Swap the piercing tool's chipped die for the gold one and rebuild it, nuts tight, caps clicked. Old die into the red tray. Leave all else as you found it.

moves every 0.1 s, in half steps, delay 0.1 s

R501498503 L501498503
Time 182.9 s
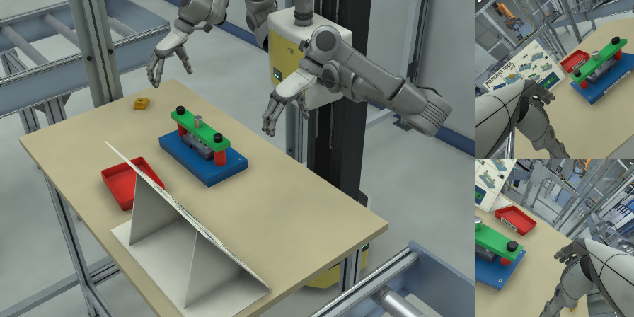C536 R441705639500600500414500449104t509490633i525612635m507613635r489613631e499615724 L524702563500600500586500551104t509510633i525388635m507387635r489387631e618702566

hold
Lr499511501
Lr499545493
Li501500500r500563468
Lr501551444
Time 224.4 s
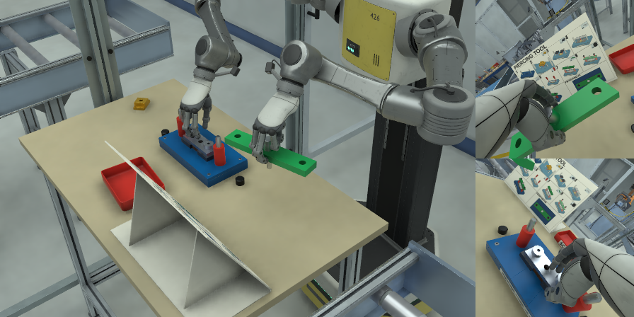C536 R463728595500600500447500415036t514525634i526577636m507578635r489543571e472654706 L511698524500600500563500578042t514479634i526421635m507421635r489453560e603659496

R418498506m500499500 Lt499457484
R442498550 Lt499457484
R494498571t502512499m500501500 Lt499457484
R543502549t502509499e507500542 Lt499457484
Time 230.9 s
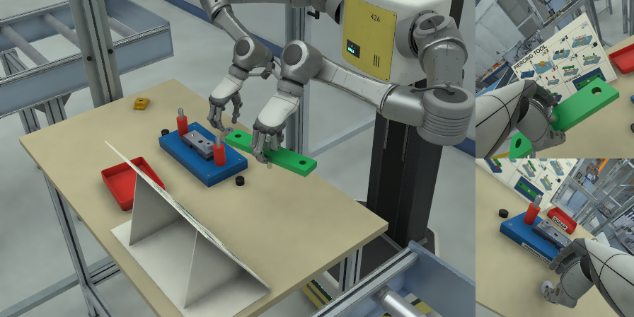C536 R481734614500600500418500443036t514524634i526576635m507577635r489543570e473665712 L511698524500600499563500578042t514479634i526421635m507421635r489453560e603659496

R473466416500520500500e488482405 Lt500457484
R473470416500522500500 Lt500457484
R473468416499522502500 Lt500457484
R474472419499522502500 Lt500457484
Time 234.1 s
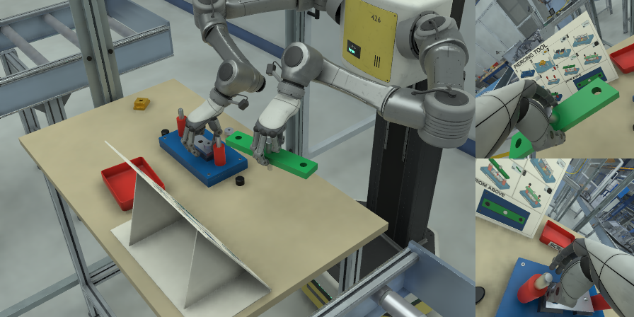C536 R466729574501600500405500469038t514522634i526576635m507577635r489544571e472663671 L511698523500600500563500578042t514479634i526421635m507421635r489453560e603659496

R544498562t502511499e495500530 Lt501457484
R562500485t501504500 Lt501457484
R543498424t500501500 Lt501457484
R499498414 Lt501457484
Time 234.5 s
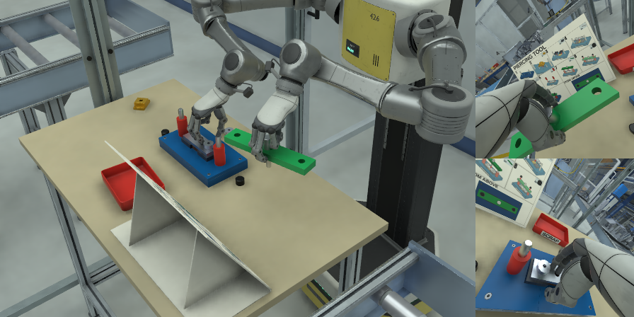C536 R471729586499600499405499470036t514525634i525578636m507576635r489544571e471663679 L510698525500600499563500578042t514479634i526421635m507421635r489453560e603659497

R459498445i500494499m500499500e508498458 Lt501457484
R444494517 Lt501457484i497523493
R459494576 Lt501457484
R503498596 Lt501457484
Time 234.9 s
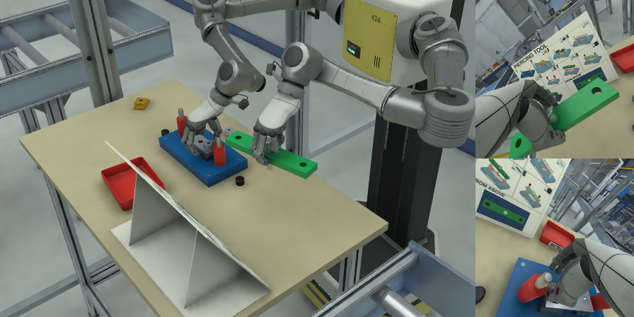C536 R466729574501600500405500469038t514522634i526576635m507577635r489544571e472663671 L511698523500600500563500578042t514479634i526421635m507421635r489453560e603659496

R544498562t502511499i500501500e495500530 Lt501457484
R562500485e505500459 Lt501457484
R544498425t500501500 Lt501457484
R499498414i501498500 Lt501457484
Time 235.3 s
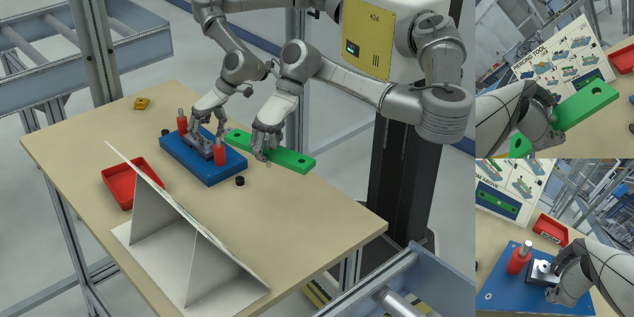C536 R471729586499600499405499470036t514525634i525579635m507577635r489544571e471663679 L510698525500600499563500578042t514479634i526422635m507421635r489453560e603659497

R457498446t500499500i501493499 Lt501457484
R443494519i500498500 Lt501457484
R461494577e486492570 Lt501457484
R502498593i500501500e488494568 Lt501457484
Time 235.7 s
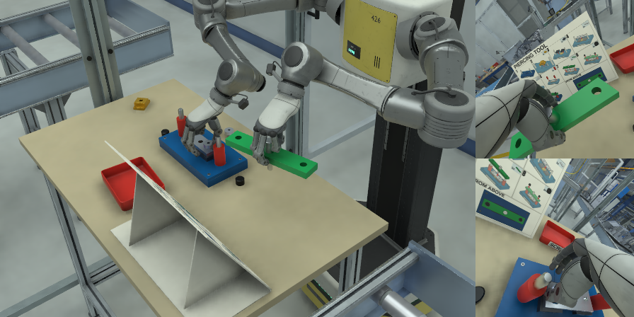C536 R466729575501600500405501469039t514522634i526576635m507577636r489544571e472664671 L511698523500600500563500578042t514479634i526421635m507421635r489453560e603659496

R545498561t502512500e495498530 Lt501457484
R562500485t501504500 Lt501457484
R544500427t500501500 Lt501457484
R499496416t500499500 Lt501457484
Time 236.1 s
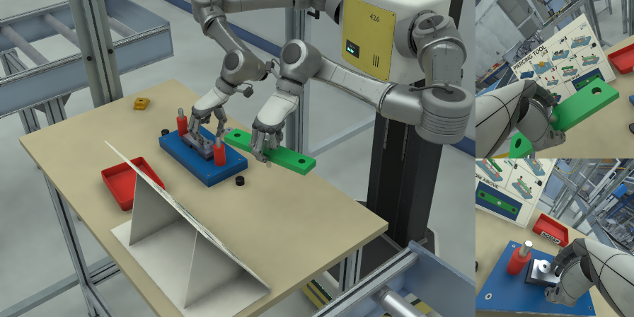C536 R471729586499600499405499470036t514526634i525579635m507577636r489544571e471663679 L511698525500600499563500578042t514479634i526422635m507421635r489453560e603660497

R457496446i500493499e508498458 Lt501457484
R444494517i500498500e495492524 Lt501457484
R461496577e486492570 Lt501457484
R504500594 Lt501457484
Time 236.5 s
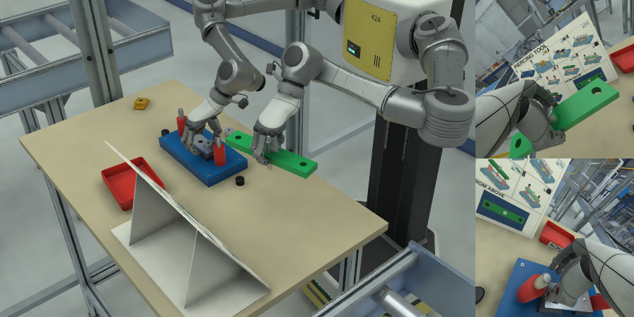C536 R466728574501600500405500469039t514522635i526576635m507577636r489544571e472663671 L511698523500600500563500578042t514479634i526421635m507421635r489453560e603659496

R545498561t502511499i500501500 Lt501457484
R562498485t501504500 Lt501457484
R544498427t500501500 Lt501457484
R499498414e514502420 Lt501457484
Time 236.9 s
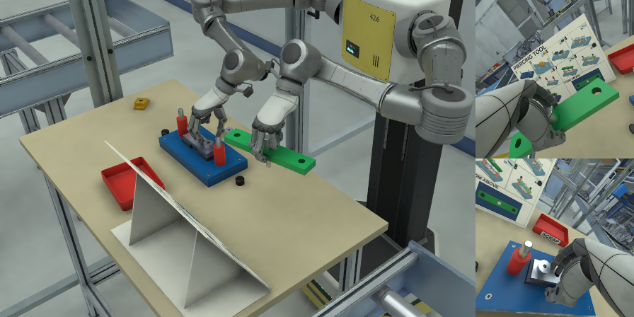C536 R471728586499600499405499470036t514525634i525579635m507577636r489544571e471664679 L510698525500600499563500578042t514479634i526422635m507421635r489453560e603659497

R457498445t500499500i500493500e508496458 Lt501457484
R444494517i500498500e494492526 Lt501457484
R460496579 Lt501457484
R501498595 Lt501457484
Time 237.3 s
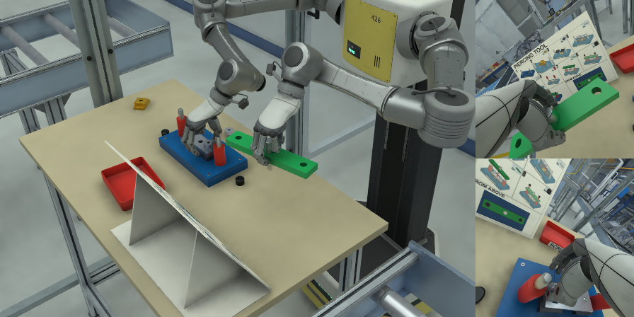C536 R466728574501600500405500469038t514522635i526576636m507577636r489544571e472663671 L511699523500600500563500578042t514479634i526421635m507421635r489453560e603659496

R545498561t502511499 Lt501457484
R562500485t501504500 Lt501457484
R544498425t500501500e514504411 Lt501457484
R499496414e514500420 Lt501457484
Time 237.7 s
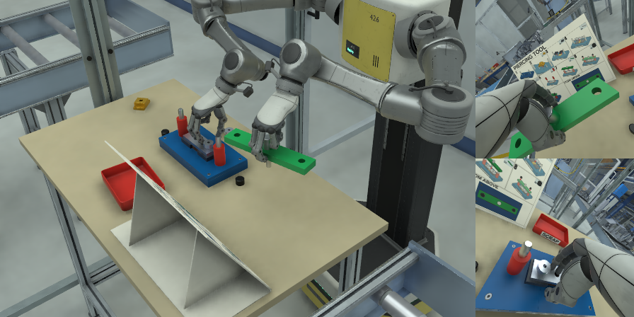C536 R470728586499600499405499470036t514525634i525578636m507577636r489544571e471664679 L510698525500600499563500578042t514479634i526422635m507421635r489453560e603660497

R457498445t500499500i500494499e508498458 Lt501457484
R443496519i500499500e494496526 Lt501457484
R460496579e486496574 Lt501457484
R504496594e487498570 Lt501457484
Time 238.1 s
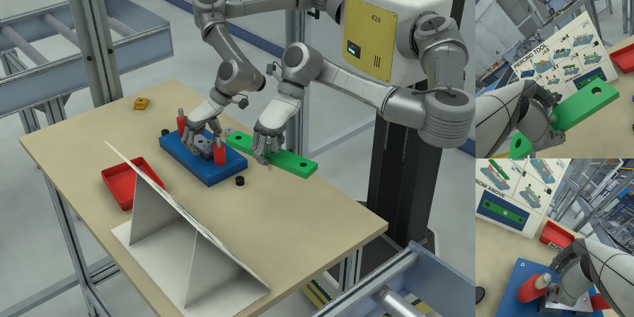C536 R466728574501600500405501469038t514522635i526576635m507577636r489544571e472663671 L511699523500600500563500578042t514479634i526422635m507421635r489453560e603659496

R544498569t502512499e494502538 Lt501457484
R548500530t501504500 Lt501457484
R523498507t500501500 Lt501457484
Lt501457484
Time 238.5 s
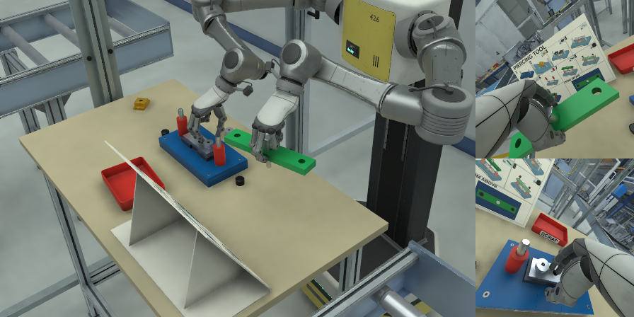C536 R470728589500600499405499470035t514526634i526576635m507577636r489544571e471663682 L511698525500600499563500578042t514479634i526422635m507421635r489453560e603660497

R504498501t500499500 Lt501457484
Lt501457484
Lt501457484
R502498505 Lt501457484
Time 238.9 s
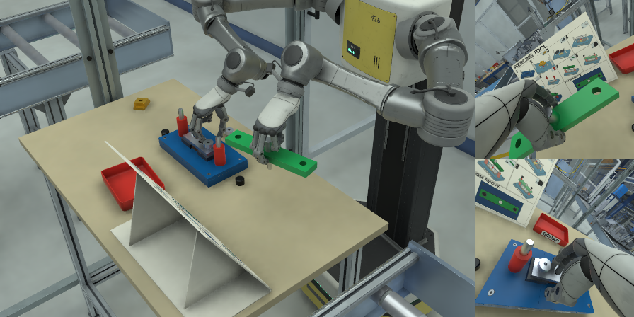C536 R471728588500600500405500469035t514525634i526576635m507577636r489544571e471663682 L511698524500600500563500578042t514479634i526422635m507421635r489453560e603659496

Lt501457484
Lt501457484
Lt501457484
R502498505 Lt501457484
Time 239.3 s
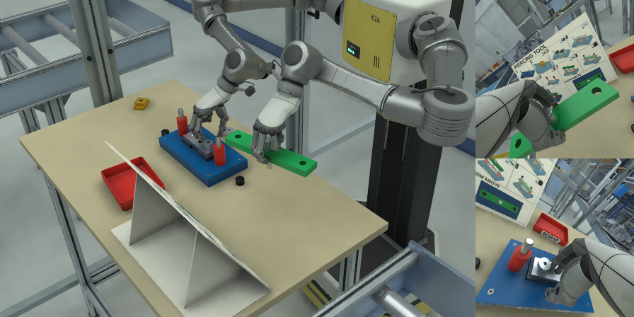C536 R471728589500600500405500469036t514525634i526576635m507577636r489544571e471663682 L511698524500600500563500578042t514479634i526422635m507421635r489453560e603659496

Lt501457484
R510498480 Lt501457484
R523498436 Lt501457484
R508496415 Lt501457484
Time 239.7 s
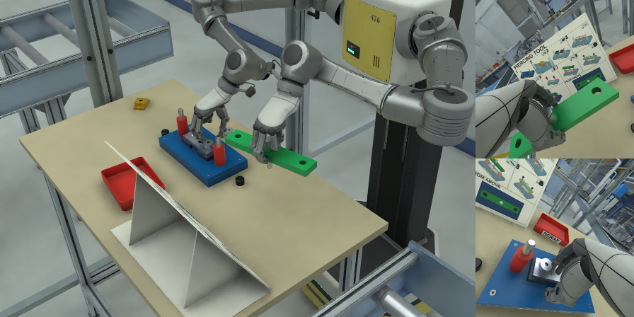C536 R471728587500600500405500470037t514525634i524578636m507577636r489544571e471663681 L511698524500600499563500578042t514479634i526422635m507421635r489453560e603659496

R475498421i501493499e512500436 Lt501457484
R449496478i500496499 Lt501457484
R448494550i500499500 Lt501457484
R482496590 Lt501457484
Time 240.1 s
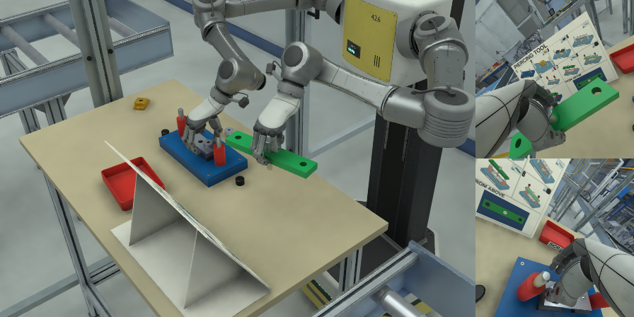C536 R466728575501600500405501469040t514520635i525576635m507577636r489544571e472663670 L511698523500600500563500578042t514479634i526422635m507421635r489453560e603659496

R525498585t502510499 Lt501457484
R557500524e500502494 Lt501457484
R556498451t500501500e510504431 Lt501457484
R520496416i500501500e514502415 Lt501457484
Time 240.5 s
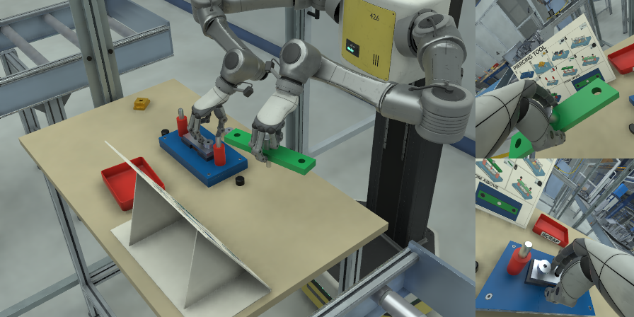C536 R471728587500600499405499470036t514525634i525578636m507577636r489544571e471663681 L510698525500600499563500578042t514479634i526422635m507421635r489453560e603659496

R477498422i501494499e512504436 Lt501457484
R447496481i500497500m500496499e500500494 Lt501457485
R446494556i500499500e488496558 Lt501457485
R481496591e486496580 Lt501457484
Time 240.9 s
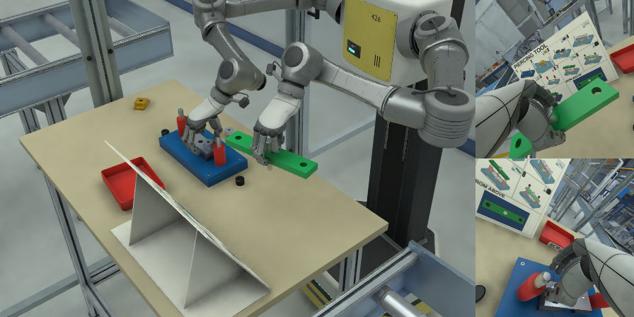C536 R466728575500600500405500469041t513520635i525577636m507577635r489544571e472663670 L511699523500600500563500578042t514479634i526422635m507421635r489453560e603659496

R526496581t502511499 Lt501457484
R560500522 Lt501457484
R556498449t500501500 Lt501457484
R519498417 Lt501457484
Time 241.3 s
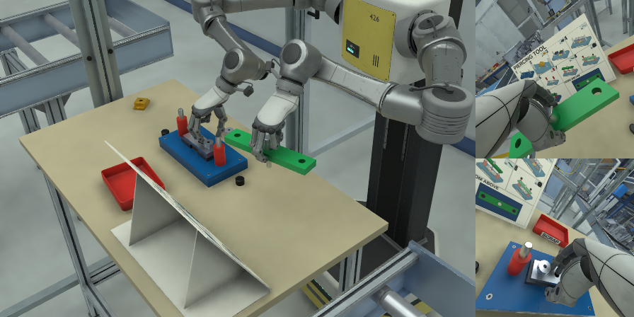C536 R472728584499600499405499470038t514526634i525584636m507577635r489544571e471663677 L511698525500600499563500578042t514479634i526422635m507421635r489453560e603659496

R475500426i501492499e512502436 Lt501457484
R446498483e501496492 Lt501457484
R446494556e488492553 Lt501457484
R481498591 Lt501457484
